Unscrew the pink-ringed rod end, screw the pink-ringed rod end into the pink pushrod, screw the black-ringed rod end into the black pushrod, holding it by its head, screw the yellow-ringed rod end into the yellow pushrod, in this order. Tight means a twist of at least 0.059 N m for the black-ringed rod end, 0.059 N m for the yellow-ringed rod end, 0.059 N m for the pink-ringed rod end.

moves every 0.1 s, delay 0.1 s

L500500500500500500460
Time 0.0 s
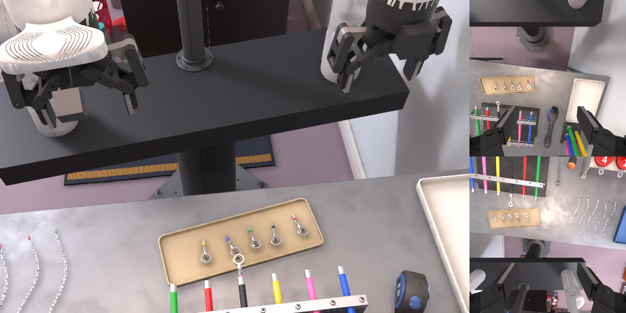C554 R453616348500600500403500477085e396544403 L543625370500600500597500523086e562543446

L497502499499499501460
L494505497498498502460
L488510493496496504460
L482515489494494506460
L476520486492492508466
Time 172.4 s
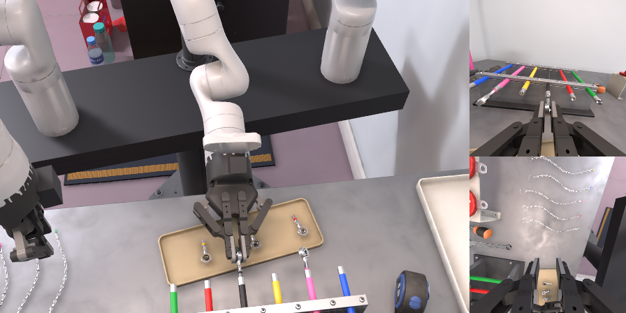C554 R431651324500600500471500596027e397548391 L496678331510514402401500489009e465600445

L500500500502504472500
L500500500502504472500
L500500500503504471500
L500500500503504470500
L500500500502504470500
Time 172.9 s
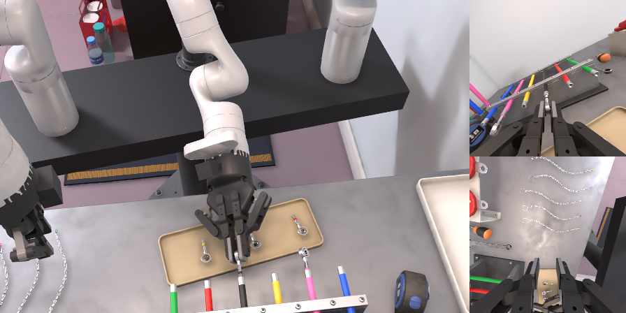C554 R431651324500600500471500596027e397547391 L496678331511514402415553499009e461606453

L500500500502505470500
L500500500503505469500
L500500500503504471500
L500500500502503476500e496510508
L500500500501503479500e499503501
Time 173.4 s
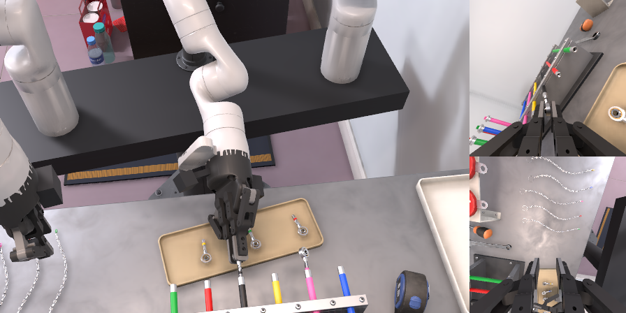C554 R431651324500600500471500596027e397547391 L496678331511514402458590509009e457614460

L500500500502503479500e501499498
L500500500502503480516e501498498
L500500500502503481500e500499499
L500500500502502486500e501498498
L500500500501501494500e501498498
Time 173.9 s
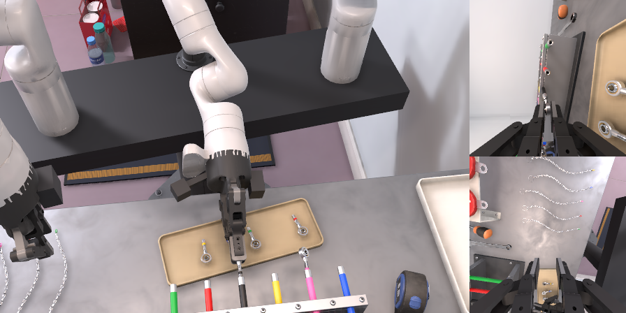C554 R431651324500600500471500596027e397547391 L496678331511514402496599513009e457614460

Le501499498
L500501500500500500500
hold
hold
hold
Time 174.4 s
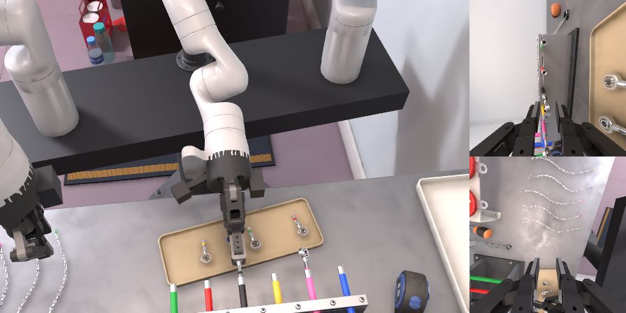C554 R431651324500600500471500596027e397547391 L496678331511514402498599514025e457614459

L500500500499498514500e506485487
L500500500498496527500e509477479
L500499499497495531500
L499500500497496531500
L501500500497496531500e514477471
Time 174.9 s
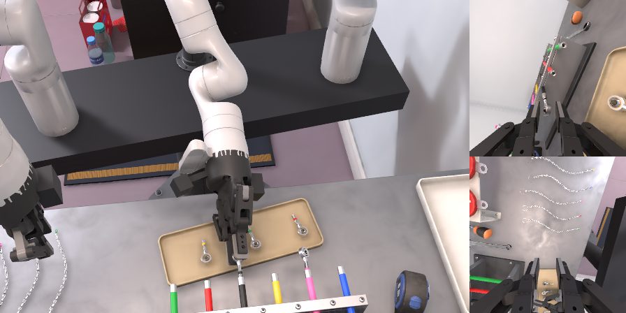C554 R431651324500600500471500596027e397547391 L496678331511514402455589508025e461606451

L501501500497496532500e522470459
L500500499497495534500e527471453
L500500499497495536500e530474451
L500499499497495536500e531480451
L500500499497495536500e532486452
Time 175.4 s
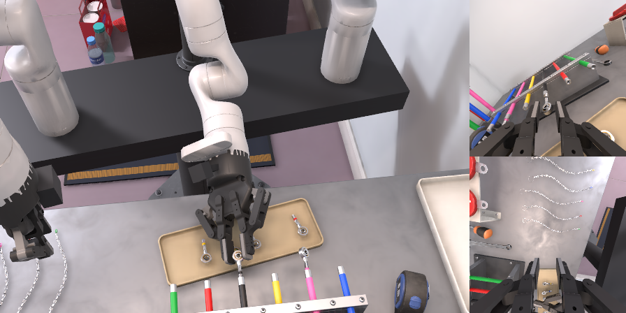C554 R432651324500600500471500596027e397547391 L496678331511514402409542496025e476591427

L500500499496495535500e532491453
L500500499496495535500e533496454
L499500499497496535500e533500456
L500500499497496532500e525502468
L501500499497496529500
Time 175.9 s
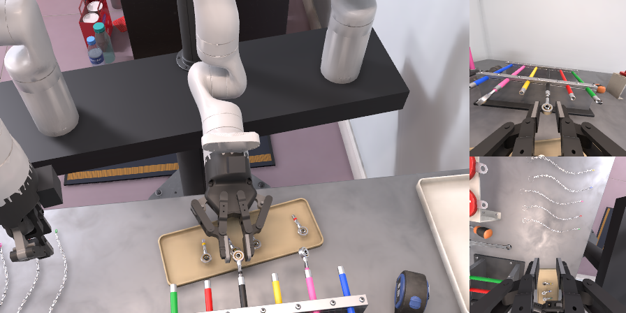C554 R432651324500600500471500596027e397547391 L496678331511514402404477486025e493588405

L500501499497497528500
L501501499497496527500
L500501500498496527500
L499500500498497527500
L500500499497496527500
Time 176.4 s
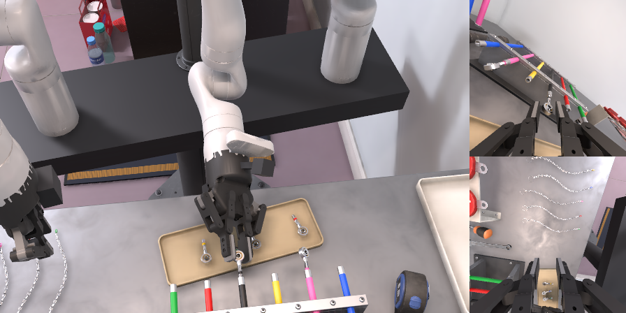C554 R432651324500600500471500596027e397547391 L496678331511514402431430483025e498590400

L500501500497496528500
L500500500498496528500e511504487
L501500500498496529484e517506481
L499501500497496533500e527515469
L500500499497496531500e531519466
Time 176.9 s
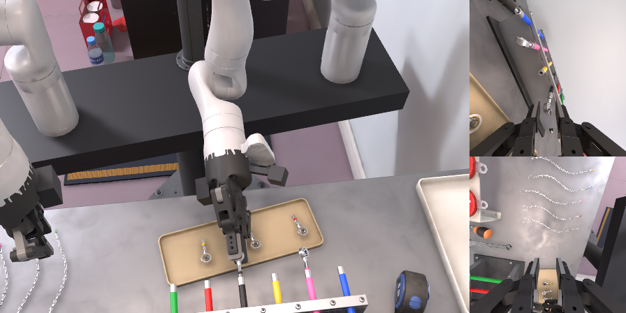C554 R431651324500600500471500596027e397547391 L496679332511514402482403484025e507594390

L501499499499499504500e503503496
L500500500502504475500e470485531
R500500501 L498501501503506463500e457481547
L499501501504506462500e457486550
L499501501504505462500e459491551
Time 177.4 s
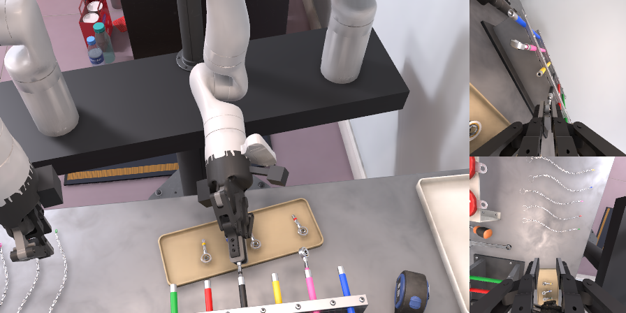C554 R432651325500600500472500596027e397547391 L496678331510513401450415483009e495590402

L499500501504505462500e460497552
L499500502504505462500e462503552
L500500502504505462500e463508553
L500501502504505461500e463515556
L500501502504505461500e464522557
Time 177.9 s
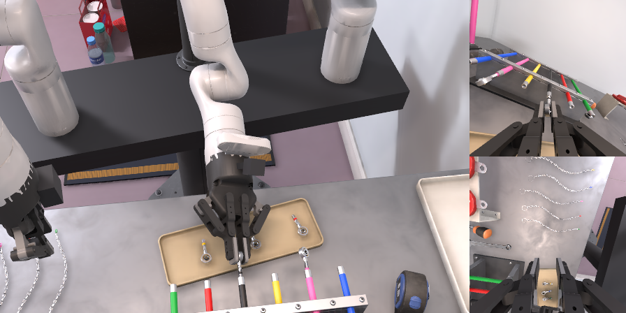C554 R432651325500600500471500596027e397547391 L496678331511514402405471486009e474593430

L500500502503505464500e468526553
L500499502503505468500e478522539
L500499502503504470500e487515525
L500499502502504470500
R500500500 L499499502502504469500
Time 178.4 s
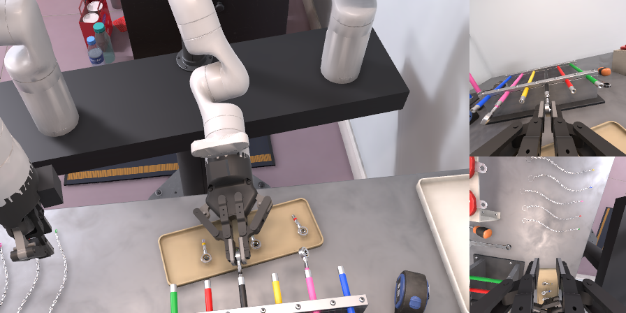C554 R432651325500600500471500596027e397547391 L496678331510514402405532495009e463603447

L499499502503504469500
L499499502503505469500
L499500502502505469500
L499500502502505469500
L499500502503504470500
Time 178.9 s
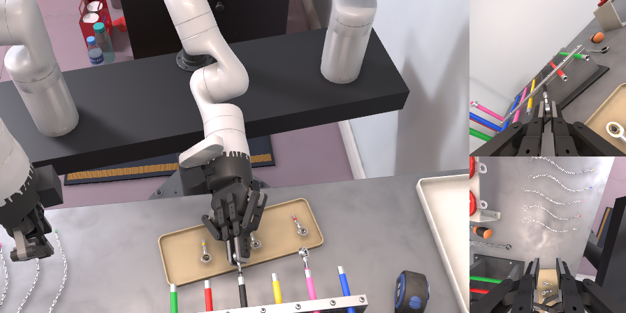C554 R432651325500600500471500596027e397547391 L496678331510514402438578504009e459611455

L499500502503504473500
L499500502502504476500e497508510
L499500502502503477500e498504505
L499500502502503478516e500499502
L499500502502503479500e501498501
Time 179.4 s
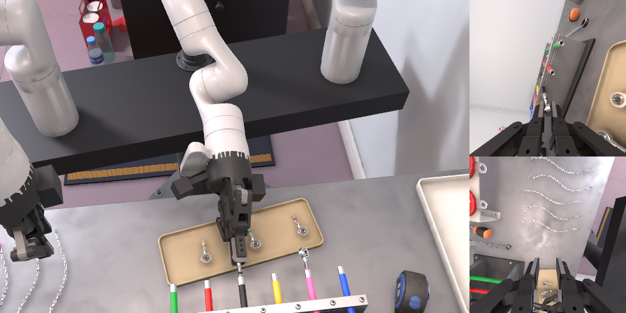C554 R432651325500600500471500596027e397547391 L496678331511514402480597511009e457615459

L499500502502503481500e500499502
L499500502502502488500
L500499500501501495500
hold
hold
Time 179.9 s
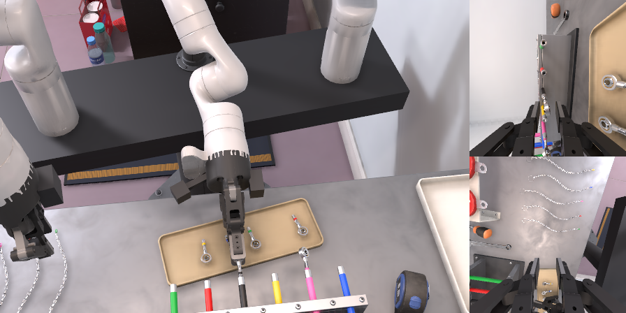C554 R432651325500600500471500596027e397547391 L496678331511514402499599514025e457614460

hold
hold
L500500500499498514500e505488488
L500500500497496527500e508480480
L500500499497496531500e508482481
L499500500497496531500e508485484
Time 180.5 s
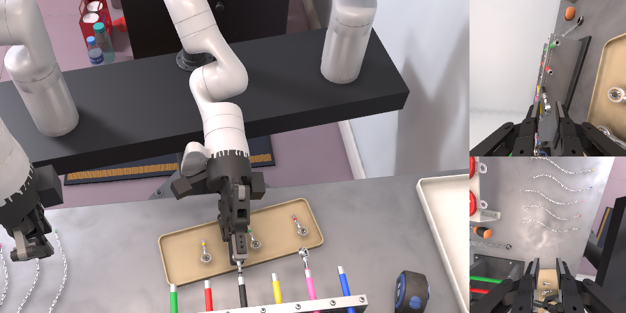C554 R432651325500600500471500596027e397547391 L496678331510514402466594510025e460608454

L501500500497495530500
L500500500497496529500
L500500499497496529500
L500500500498496529500
L500500500498496529500
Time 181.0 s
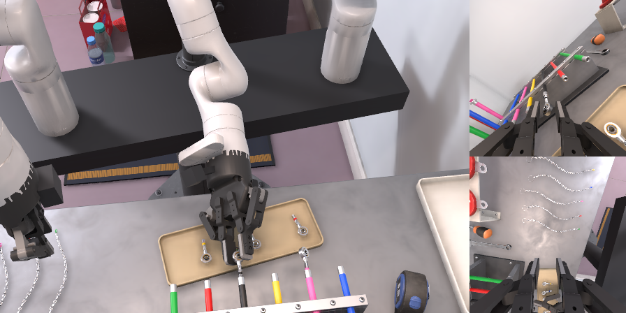C554 R432651325500600500471500596027e397547391 L496678331511514402420560500025e464601446

L501500500497496529500
L500500499497496528500
L500500499498496529500e513487477
L500501500497496532500e523481463
L500500500497495535500e529481453
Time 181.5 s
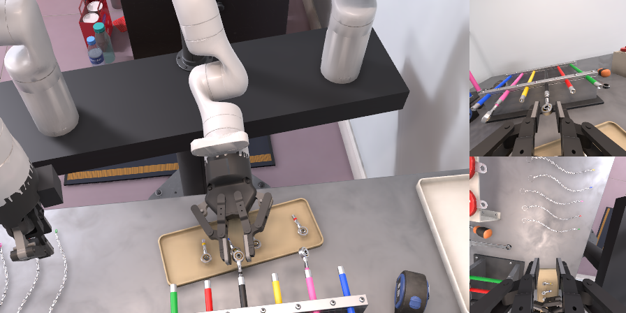C554 R432651325500600500471500596027e397547391 L496678331511514402401506490025e472594433

L500500499497495536500e532484452
L500499499497495536500e533490453
L500500499497495535500e533495454
L499500499496496535500e534500454
L500501499496496535500e535505454
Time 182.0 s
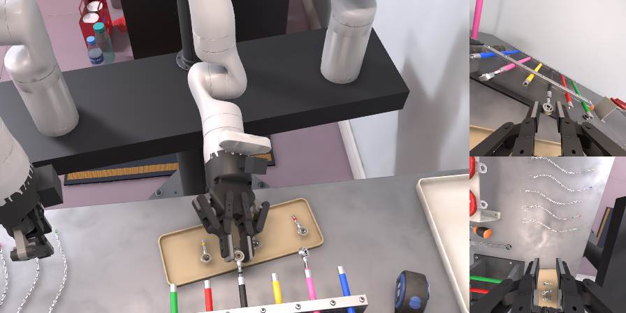C554 R432651325500600500471500596027e397547391 L496678331511514402422440483025e490588408

L500501499497496533500e533508458
L500501499497496530500e527508468
L500501499497496528500e518507479
L500501499497496529484e519510478
L500501500497496534500e530517466
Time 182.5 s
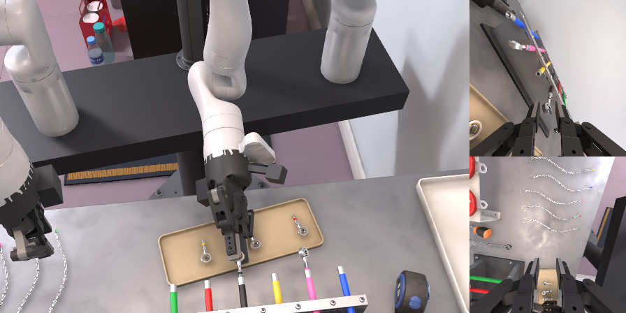C554 R432651325500600500471500596027e397547391 L496678331511514402471406483025e505593392

L501501499497497527500e528517470
L500501499500501498500e496499503
L499501500502504471500e467483535
L499500501503505462500e456480548
L500500501504505462497e457485551
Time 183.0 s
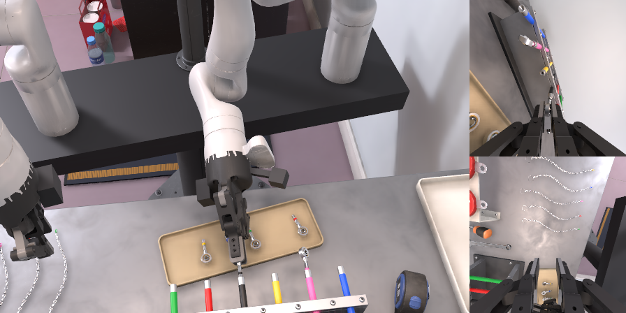C554 R432651325500600500471500596027e397547391 L496678331511513401460410484009e500591397

L500500501504505462500e460490551
L500500501504505462500e461497551
L500500501504505462500e462502552
L500501501504505462500e463509554
L500501501504505462500e463516555
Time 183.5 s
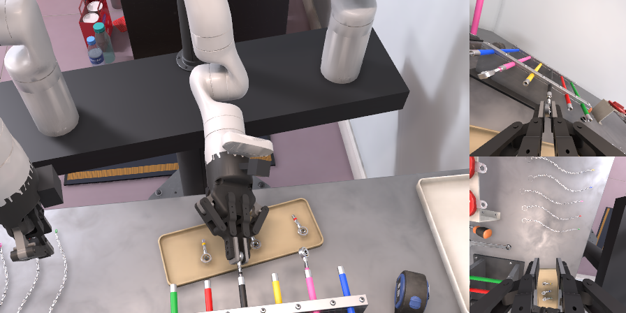C554 R432651325500600500471500596027e397547391 L496678331510514401409460485009e478591424

L500501501504505462500e465522555
L500500501503505465500e470525549
L500500501503504469500e480521535
L500500501502504470500
L500500501502504470500
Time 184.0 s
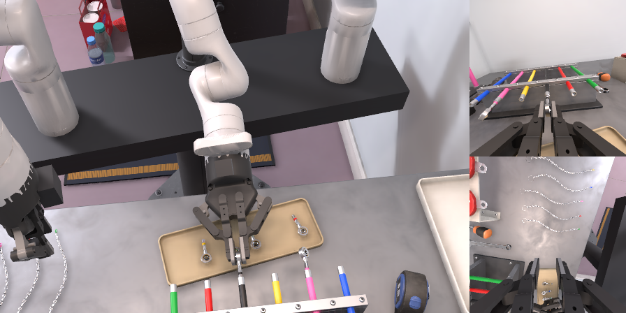C554 R432651325500600500471500596027e397547391 L496678331511514402403523493009e464601445

L500500501503504470500
L500500501503504470500
L500500501503505469500
L500500501503505469500
L500500501503504469500
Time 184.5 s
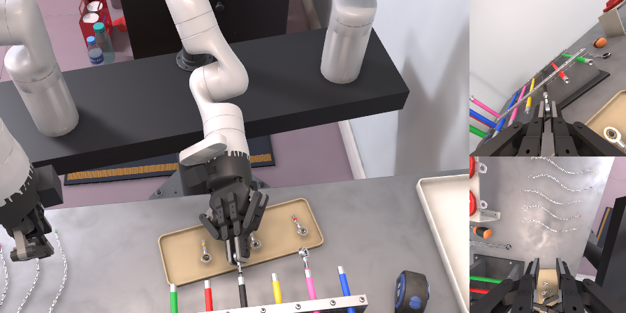C554 R432651325500600500471500596027e397547391 L496678331511514402431573503009e460607453

L500500501502504471500
L500500501502504475500
L500500501502504478500
L500500501502503478500e497509508
L500500501502503478516e499503504
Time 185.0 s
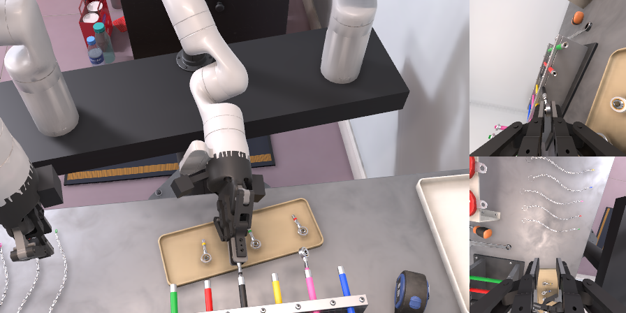C554 R432651325500600500471500596027e397547391 L496678331511514402474596511009e457615460

L500500501502503480500e501498500
L500500501502503483500e500499501
L500500501501502490500e500499501
hold
hold
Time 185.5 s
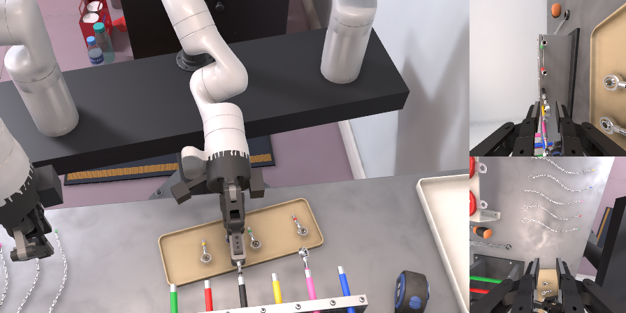C554 R432651325500600500471500596027e397547391 L496678331510514401499599514025e457616460

hold
L500500500
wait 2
L500500500499498513500e505486489
L500500500498496527500e509477481
L500499499497495532500
